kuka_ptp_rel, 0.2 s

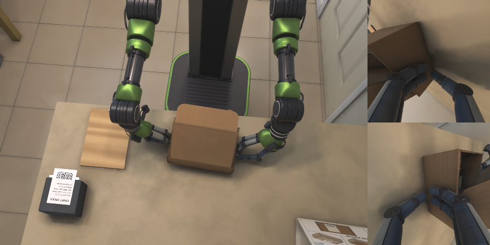R joints 1 16 69 4 -85 -89, 566 -125 36, 3 70 -71, 3 71 70, 5, tips 0 -13 145, 12 9 146, -12 10 147. L joints 5 4 81 9 -55 -101, 582 148 38, 34 -71 -62, 38 71 -60, 5, tips 0 12 145, 12 -11 147, -12 -10 146. Torso joints 781. Base. Camera 947 14 1193, -37 -7 -93, -13 99 -2

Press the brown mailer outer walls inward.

R: PTP_REL {A1 0.67, A2 2.76, A3 -4.15, A4 0.04, A5 1.27, A6 -2.69}
R: GRIP(15.2)
R: SET_index({index_x 0.0, index_y 1.0, index_z -0.1})
L: PTP_REL {A1 -1.21, A2 -0.84, A3 0.94, A4 -1.70, A5 0.14, A6 3.79}
L: GRIP(15.3)
L: SET_index({index_x 0.0, index_y -1.6, index_z -0.1})
